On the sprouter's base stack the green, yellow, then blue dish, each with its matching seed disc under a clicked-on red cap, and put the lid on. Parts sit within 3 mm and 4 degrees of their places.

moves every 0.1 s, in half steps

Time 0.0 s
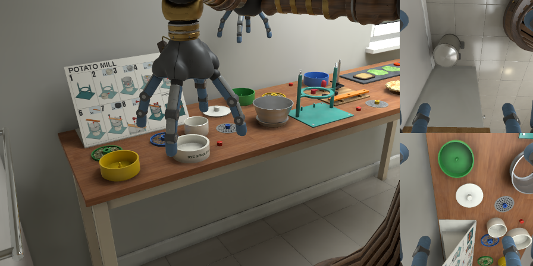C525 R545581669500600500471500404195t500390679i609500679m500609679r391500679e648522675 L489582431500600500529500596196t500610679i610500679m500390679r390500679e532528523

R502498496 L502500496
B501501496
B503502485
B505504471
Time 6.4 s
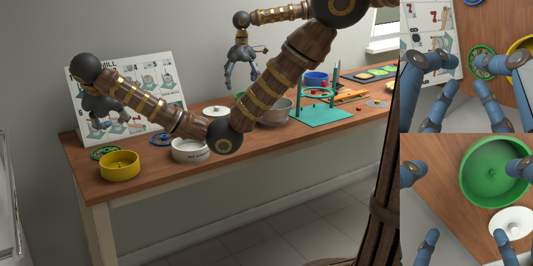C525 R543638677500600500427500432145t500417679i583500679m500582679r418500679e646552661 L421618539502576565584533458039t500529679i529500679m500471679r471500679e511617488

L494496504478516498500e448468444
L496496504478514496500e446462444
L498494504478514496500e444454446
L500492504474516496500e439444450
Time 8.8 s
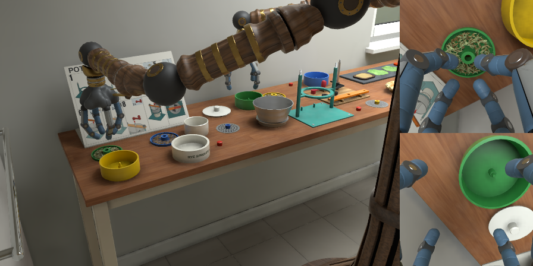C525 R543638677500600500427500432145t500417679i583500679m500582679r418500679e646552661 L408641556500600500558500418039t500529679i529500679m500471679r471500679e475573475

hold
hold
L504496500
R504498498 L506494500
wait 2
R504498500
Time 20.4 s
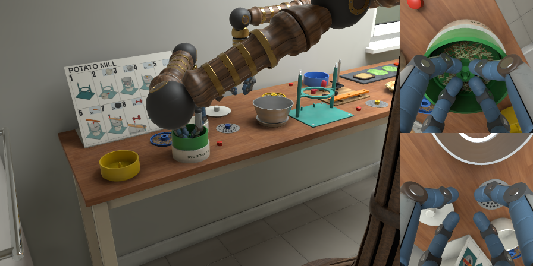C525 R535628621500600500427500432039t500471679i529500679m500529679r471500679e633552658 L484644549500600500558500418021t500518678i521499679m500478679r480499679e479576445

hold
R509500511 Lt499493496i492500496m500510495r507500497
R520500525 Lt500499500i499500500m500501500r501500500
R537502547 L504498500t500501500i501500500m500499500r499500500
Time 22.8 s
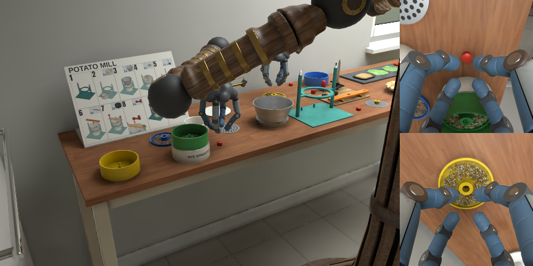C525 R584642687500600500427500432039t500471679i529500679m500529679r471500679e683553661 L511644565500600500597500474034t500527679i527500679m500473678r473500679e477579467

hold
hold
hold
R500498496 L498500496
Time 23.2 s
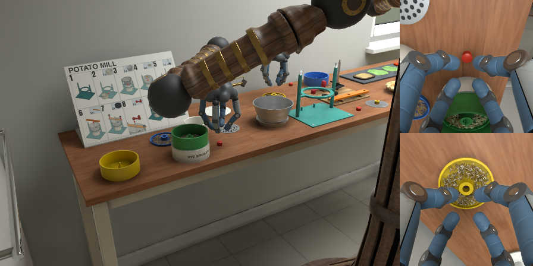C525 R583642687500600500427500432039t500471679i529500679m500529679r471500679e683553661 L511644565500600500597500474034t500527679i527500679m500473678r473500679e477579467

R498496494 L496500496
hold
hold
hold
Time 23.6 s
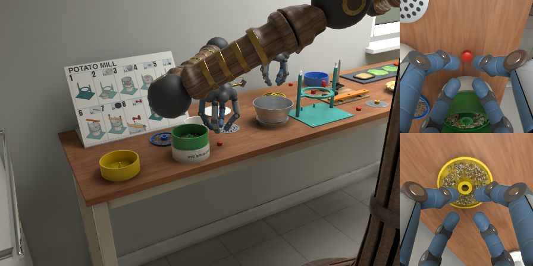C525 R583642687500600500427500432039t500471679i529500679m500529679r471500679e683553661 L510644565500600500597500474034t500527679i527500679m500473678r473500679e477578467

L500508496
L502522496
L502538496
L502550496
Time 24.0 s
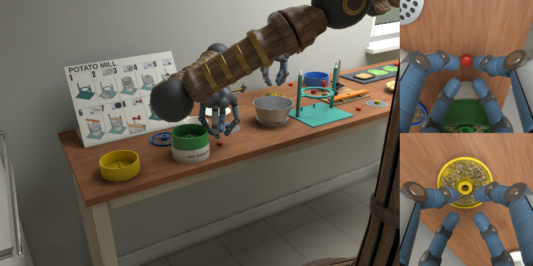C525 R583642687500600500427500432039t500471679i529500679m500529679r471500679e683553661 L510650565500600499597500474034t500527679i527500679m500473678r473500679e478581466

L500548496
L500538496t500497500i498500500m500502500r503500500e506510498
L502524498t500495500i496500500m500504500r505500500
L502514498t500495500i496500500r505500500
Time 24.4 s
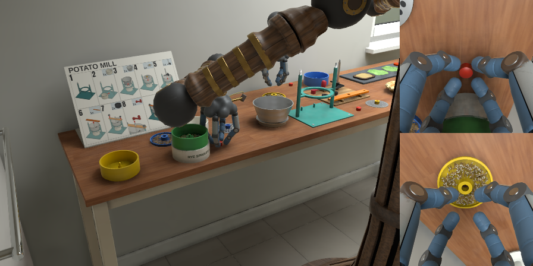C525 R583642687500600500427500432039t500471679i529500679m500529679r471500679e683553661 L510658565500600499597500474028t500523679i524500679m500476679r476500679e480584465

Lt500495500i496500500m500504500r506500500
L500500498t500495500i495500500m500504500r506500500
Lt500495500m500504500r506500500
Lt500495500i495500500m500505500r506500499
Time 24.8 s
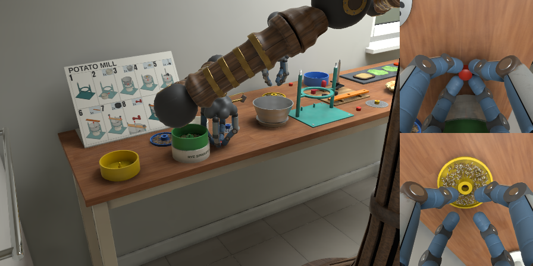C525 R583642687500600500427500432039t500471679i529500679m500529679r471500679e683553661 L511659565500600500597500474019t500518679i520500679m500480679r482500680e481584465

Lt500497500i495500500m500505500r504500499
Lt500496497i494500496m500506496r507501496
L500500498t500492494i487500492m500512492r514501492
Lt500488492i482500489m500517489r519500488
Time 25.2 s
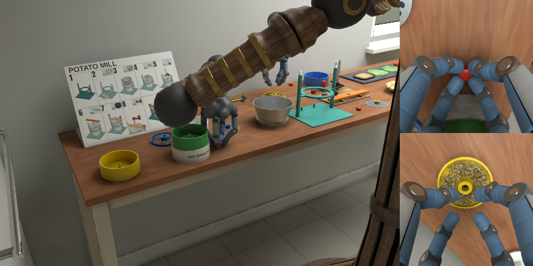C525 R583642687500600500427500432039t500471679i529500679m500529679r471500679e683553661 L510659565500600500597500474016t500517678i518500678m500482678r484500679e481584465

L500496498i483500490m500516491r518500489
L500486498t500489494r517500490
L500470498
L500446496
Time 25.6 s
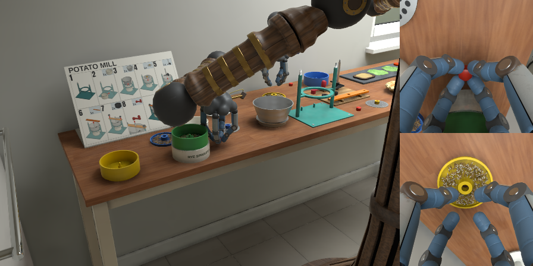C525 R583642687500600500427500432039t500471679i529500679m500529679r471500679e683553661 L510654565500600500597500474015t500516678i518500678m500482678r484500678e480583465

L498422494e482468505
L488406493e476456502
L479402489e476454498
L463410477e479454485
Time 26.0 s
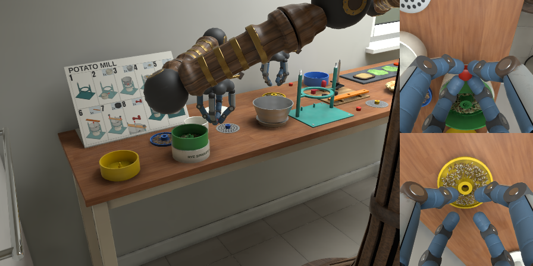C525 R583642687500600500427500432039t500471679i529500679m500529679r471500679e683553661 L507633563499600500597501474015t500516678i518500678m500482678r484500678e475575464

R500498498 L448422468e480448469
L431444457e475422450
L419470452e482430437
L421500454e500472442
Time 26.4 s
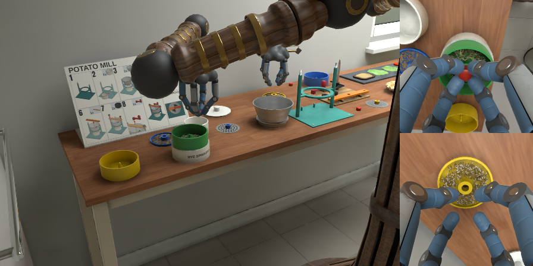C525 R583642687500600500427500432039t500471679i529500679m500529679r471500679e683553661 L491623554500600500597500474015t500516678i518500678m500482678r484500678e471561453

L434524461e509502455
L462532475e508510474
L485528491e505510492
L498514498
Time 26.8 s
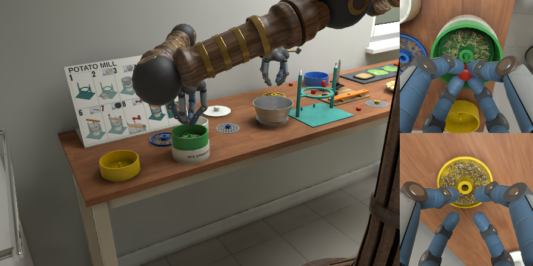C525 R583641687500600500427500432039t500471679i529500679m500529679r471500679e683553661 L483630550500600500597500474015t500516678i518500678m500482678r484500678e473562446

hold
hold
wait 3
L502500498
hold
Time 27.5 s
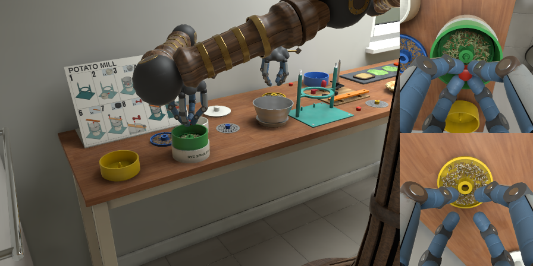C525 R583642687500600500427500432039t500471679i529500679m500529679r471500679e683553661 L483630550500600500597500474015t500516678i518500678m500482678r484500678e473562446

L502498500
L502498500
hold
hold
L502508496
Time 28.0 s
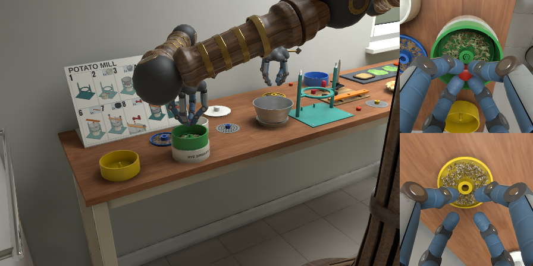C525 R583642687500600500427500432039t500471679i529500679m500529679r471500679e683553661 L484630550500600500597500474015t500516678i518500678m500482678r484500678e473562446

L504520496
L504532496
L502538498
L500530498
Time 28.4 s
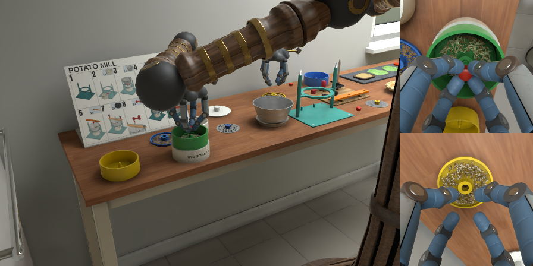C525 R583642687500600500427500432039t500471679i529500679m500529679r471500679e683553661 L484637550500600500597500474015t500516678i518500678m500482678r484500678e475566446

L502518498
L504512498
L502508498
L500504498
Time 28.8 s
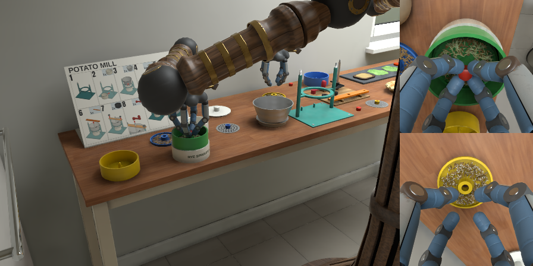C525 R583642687500600500427500432039t500471679i529500679m500529679r471500679e683553661 L484640549500600500597500474015t500516678i518500678m500482678r484500678e476568445

hold
hold
hold
L502506498t500484490i475500483m499524485r525501484
L502514498t500480488i469500479m499529481r530501480e500504504
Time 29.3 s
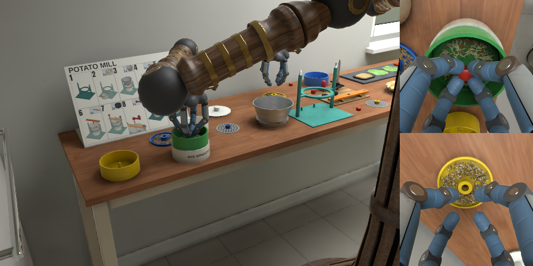C525 R583642687500600500427500432039t500471679i529500679m500529679r471500679e683553661 L484641549500600500597500474015t500516678i518500678m500482678r484500678e476568445

L502516498t500479487m499529480r531500479e500504504
L500520498e502508504
L500526498m500529481e504512504
L500530498e504514504
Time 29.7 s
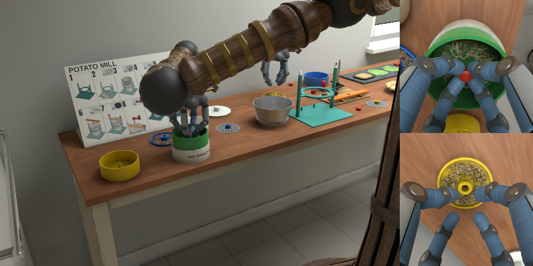C525 R583641687500600500427500432039t500471679i529500679m500529679r471500679e683553661 L484642550499600500597501474013t500516678i517500677m499483677r484500678e476568445

L500528498500500498500t500479487i471500481r532500478e504514504
hold
L500518496
L502506496
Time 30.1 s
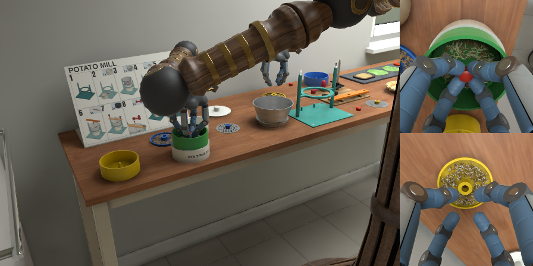C525 R583642687500600500427500432039t500471679i529500679m500529679r471500679e683554661 L484642550500600501597500474013t500516678i517500676m499483676r484500678e476568445

L502496496
L502490496
L502490496
hold
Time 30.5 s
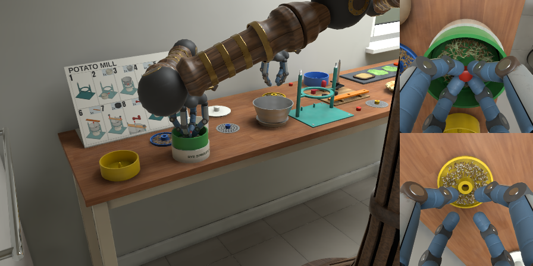C525 R583642687500600500427500432039t500471679i529500679m500529679r471500679e683553661 L484641550500600500597500474014t500516678i517499677m500483677r484500678e476568445

hold
Li470502480m500530480
hold
L500496498
L500492498
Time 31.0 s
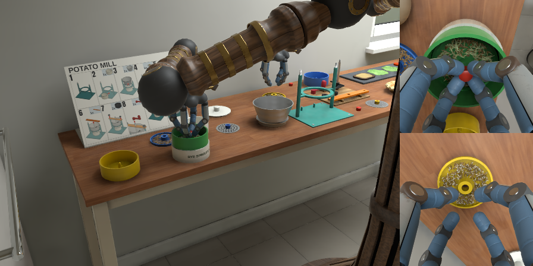C525 R583642687500600500427500432039t500471679i529500679m500529679r471500679e683553661 L484641549500600500597500474014t500516678i517499677m500483677r484500678e476568445

L502488498
L502488498
L502492500
hold
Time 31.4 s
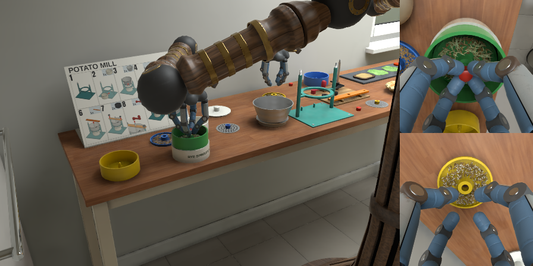C525 R583642687500600500427500432039t500471679i529500679m500529679r471500679e683553661 L484638550500600500597500474014t500516678i517499677m500483677r484500678e475567445

L502504498
L502508498
L500510498
L500510498
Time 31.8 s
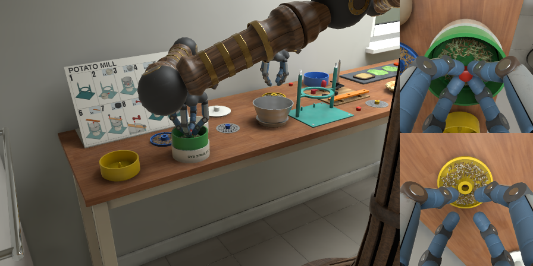C525 R583642687500600500427500432039t500471679i529500679m500529679r471500679e683553661 L484640550500600500597500474014t500516678i517499677m500483677r484500678e476568445

L500510498
L502508498t500484491i477502486m499523486r524499485e498498506
L502504498t500494497i492501496m500508496r509500496
L500498498t500501500i501500500m500499500r499500500
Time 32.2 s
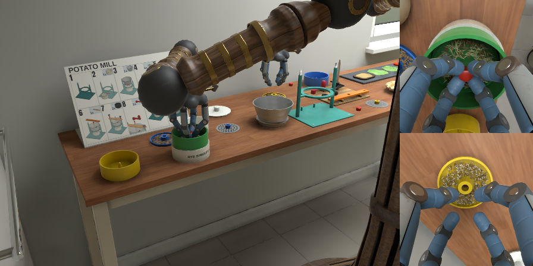C525 R583642687500600500427500432039t500471679i529500679m500529679r471500679e683553661 L484642550500600500597500474015t500516678i518499677m500482677r484500679e476568445

L502496498t500501500m500499500
L502492498t500497499i497501499m500503499r506500498
L500492498t500488493i484501491m500516491r519500489
L500494498t500480488i473501483m500527483r530500481
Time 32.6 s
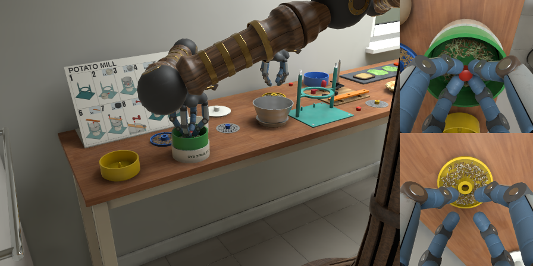C525 R583642687500600500427500432039t500471679i529500679m500529679r471500679e683553661 L484641550500600500597500474016t500517678i518499678m500482678r483500679e475567445

Lt500478486i469501479m500530480r533500477
Lr532500478
Li471500481
L502500498
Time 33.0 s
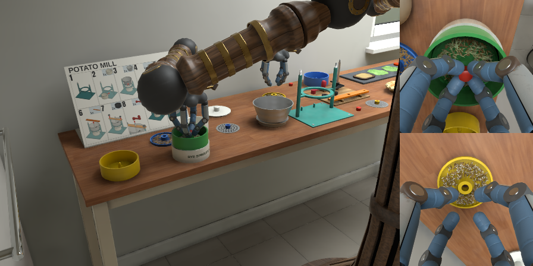C525 R583642687500600500427500432039t500471679i529500679m500529679r471500679e683553661 L484640550500600500597500474014t500516678i517499677m500482677r484500678e475567445

L502504498
L502508498
L500514498
L500516498
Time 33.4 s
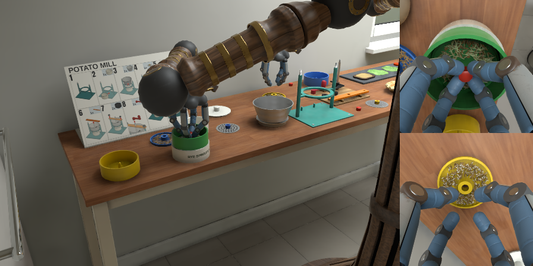C525 R583642687500600500427500432039t500471679i529500679m500529679r471500679e683553661 L484642550500600500597500474014t500516678i517499677m500483677r484500678e476568445

L502518498
L502522498
L502524496
L500522496
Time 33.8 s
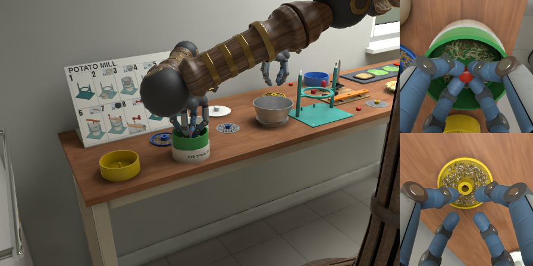C525 R583642687500600500427500432039t500471679i529500679m500529679r471500679e683553661 L484642550500600501597501474013t500516678i517500676m500483676r484500678e476569445

L500512496
L500500496
L502492498
L502484498
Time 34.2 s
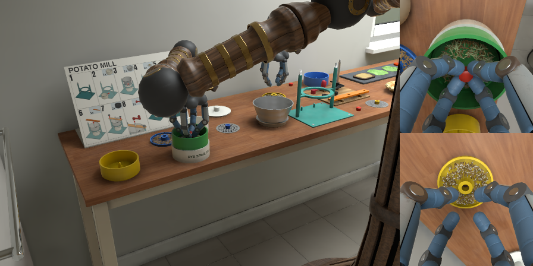C525 R583642687500600500427500432039t500471679i529500679m500529679r471500679e683554661 L484642550500600500597500474013t500516678i517500677m500483677r484500678e476569445

hold
L502492496
hold
hold
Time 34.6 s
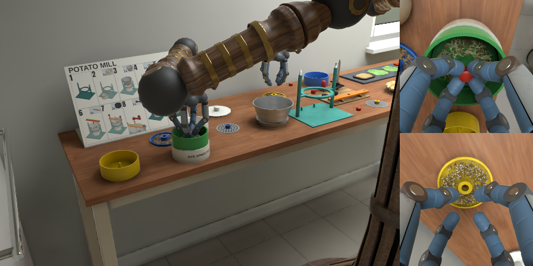C525 R583641687500600500427500432039t500471679i529500679m500529679r471500679e683553661 L484640549500600500597500474014t500516678i517499677m500483677r484500678e476568445

L500494500
L500488500e493488508
L502486498
L502488498
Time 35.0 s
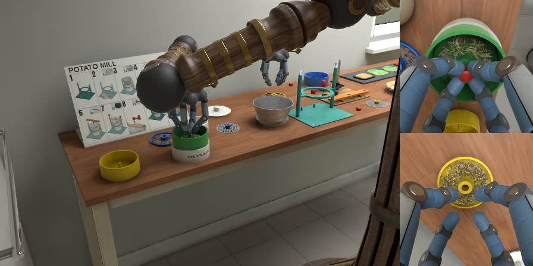C525 R583642687500600500427500432039t500471679i529500679m500529679r471500679e683553661 L484638550500600500597500474014t500516678i517499677m500483677r484500678e475566445

L502498498
L502508498
L502514498
L502514498
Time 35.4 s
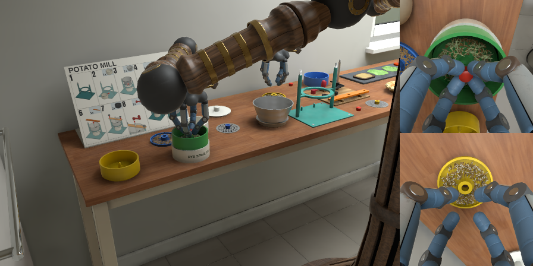C525 R583642687500600500427500432039t500471679i529500679m500529679r471500679e683553661 L484640550500600500597500474014t500516678i517499677m500483677r484500678e475567445

L500512498
L500508498t500484490i478500486m500522486r525500484
L502504498t500495497i492500496m500508496r509500495
Lt500501500i501500500m500499500r499500500
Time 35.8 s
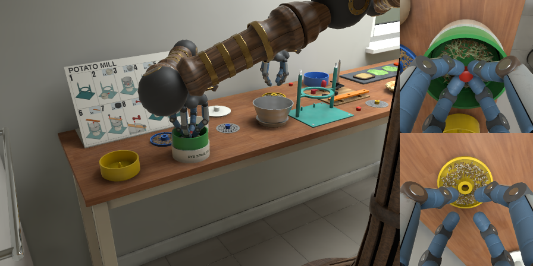C525 R583642687500600500427500432039t500471679i529500679m500529679r471500679e683553661 L484642550500600500597500474015t500517678i517500677m499482677r483500679e476568445

Lt500501500i501500500m500499500r499500500
Lt500501500i502500500m500499500r499500500
Lt500501499m500499499r499500499
Lt500501499
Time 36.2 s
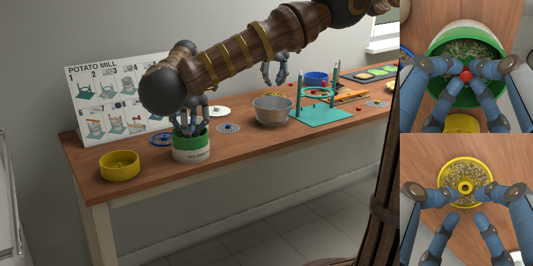C525 R583642687500600500427500432039t500471679i529500679m500529679r471500679e683553661 L484642550500600500597500474020t500519678i520500677m500480677r481500679e476568445

hold
L500498498
L500492498
L500484498t500500501i501500501m500498502r502500500
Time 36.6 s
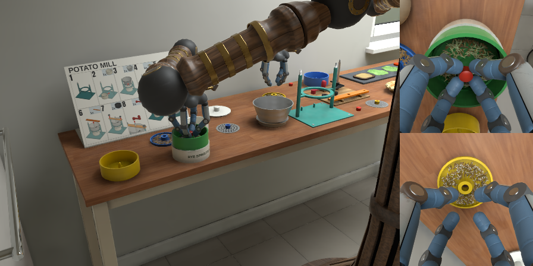C525 R583642687500600500427500432039t500471679i529500679m500529679r471500679e683553661 L484641549500600500597500474020t500519678i520500677m500480677r481500678e476568445

L502480498t500498501i495500501m500504502r504500500
L502482498t500497501i493500502m500508502r504500501
L502488498t500496500i499501500m500504500r499500500
Lt500496498i494500496m501505496r507500496
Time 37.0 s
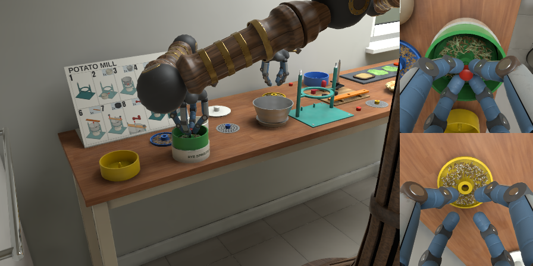C525 R583642687500600500427500432039t500471679i529500679m500529679r471500679e683553661 L484637549500600500597500474017t500518679i519500680m499481680r481500679e475566445

Lt500488492i482500488m501517488r520499488
L502502500t500481487i471500481m501528481r529500481
L502506500t500479486i469500478m500530479r532500478
L502512498m500530480r531500479
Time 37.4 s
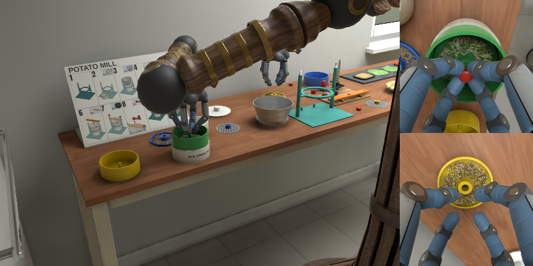C525 R583642687500600500427500432039t500471679i529500679m500529679r471500679e683553661 L484639550500600500597500474013t500516677i517499677m499483677r484500678e475567445

L500514498t500481488i470501480
L500514498
L500514498
L500510498e500502506
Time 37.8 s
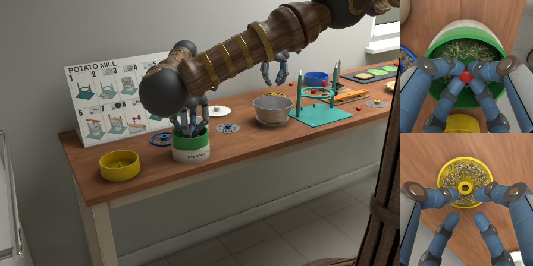C525 R583642687500600500427500432039t500471679i529500679m500529679r471500679e683553661 L484642550500600500597500474013t500516677i517499677m499483677r484501678e476569445

L502504498e498496506
hold
L502494498
L500486498t500485491i477501486m501522486r524499485
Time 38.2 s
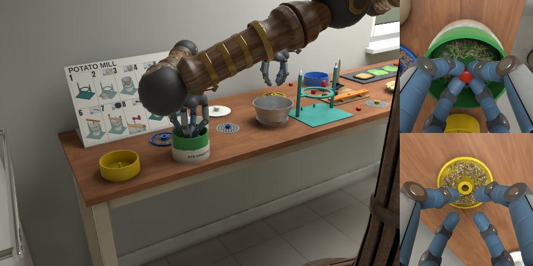C525 R583642687500600500427500432039t500471679i529500679m500529679r471500679e683553661 L484641550500600500597500474013t500516677i517499677m499483677r484501678e476568445

L500478498t500495497i492500496m500508496r509500496
L502478498t500501500i501500500m500499500r499500500
L502484498t500501500m500499500
Lt500501499i501500499m500499499r499500499
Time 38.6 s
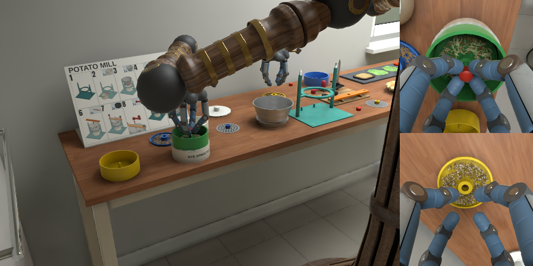C525 R583642687500600500427500432039t500471679i529500679m500529679r471500679e683553661 L484638549500600500597500474018t500518678i519499678m499481678r482501679e475566445

Lt500502499i501500499m500499499r498500499
L502504498
L502508498t500501500i501500500m500499500
L500512498t500501502i500501502m501500502r501499501
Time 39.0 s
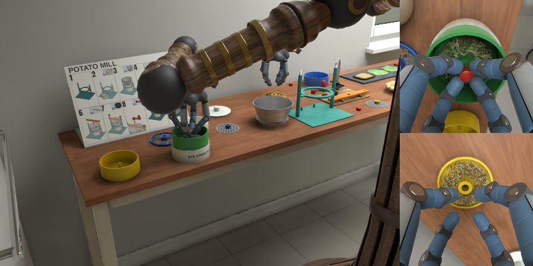C525 R583642687500600500427500432039t500471679i529500679m500529679r471500679e683553661 L484639550500600500597500474021t500520677i520499677m499480677r480501678e475567445

L500512498t500499502i498501502m501502502r502499502
L502510498t500497501i497500501m501503501r503500501
L500506498t500495500i494500500m500506500r505500500
L500504498t500495500i499500499m500501499r501500499
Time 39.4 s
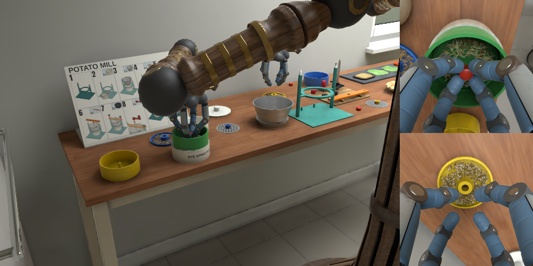C525 R583642687500600500427500432039t500471679i529500679m500529679r471500679e683553661 L484641550500600500597500474017t500518680i519500680m500481680r482500680e476568445

Lt500496497i492500495m500508495r508500495
L500502498t500487491i479500487m500520487r521500487
L500498498t500480486i469500479m500531479r531500479
Lt500479486i468500478m500532478r532500478
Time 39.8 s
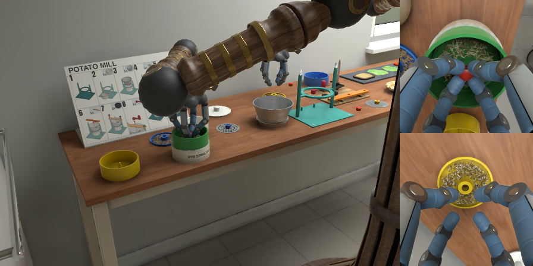C525 R583642687500600500427500432039t500471679i529500679m500529679r471500679e683553661 L484641550500600500597500474014t500516678i517500678m500483678r484500678e476568445

L502494498
Lm500531479r531500479
Lt500480487
hold
L500498498
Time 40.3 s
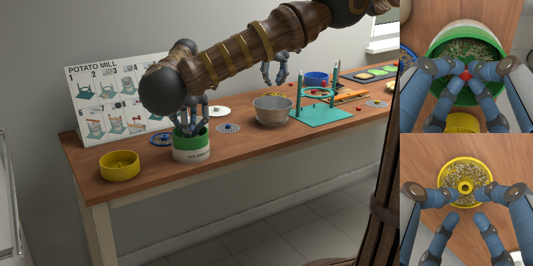C525 R583642687500600500427500432039t500471679i529500679m500529679r471500679e683553661 L484641550500600500597500474014t500516678i517500678m500483678r484500678e476568445

L500492498
L502484498
L502472498e491482507
L502464498
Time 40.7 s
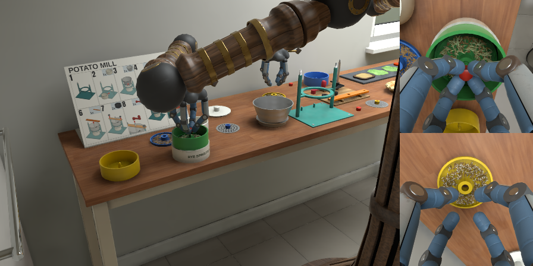C525 R583642687500600500427500432039t500471679i529500679m500529679r471500679e683553661 L484636549500600500597500474014t500516678i517500678m500483678r484500678e475566445

L502464498
L500470500
L500494498
L502520498
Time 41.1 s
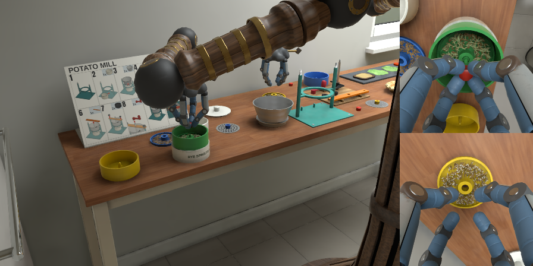C525 R583642687500600500427500432039t500471679i529500679m500529679r471500679e683553661 L484633550500600500597500474014t500516678i517500678m500483678r484500678e474564445

L502532498
L500532498
L500524498
L502516498
